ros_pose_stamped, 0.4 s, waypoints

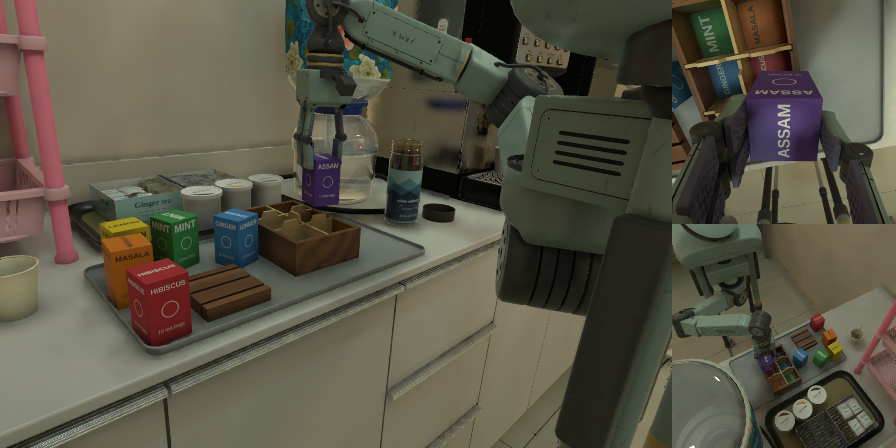R 661 20 176, 0 0 -100, -9 -100 0, 51. Base. Camera 7 464 320, 76 -56 -33, -58 -81 5
pose: {position: {x: 0.6612, y: 0.0203, z: 0.1757}, orientation: {x: 0.999, y: -0.045, z: 0.002, w: 0.002}}
gripper: {position: 0.0511}
base: {forward: 0.0000, left: 0.0000, turn_left: 0.000}

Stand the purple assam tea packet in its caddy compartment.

pose: {position: {x: 0.6036, y: 0.0949, z: 0.1743}, orientation: {x: 0.999, y: 0.046, z: -0.002, w: 0.000}}
gripper: {position: 0.0500}
base: {forward: -0.0001, left: -0.0001, turn_left: 0.000}
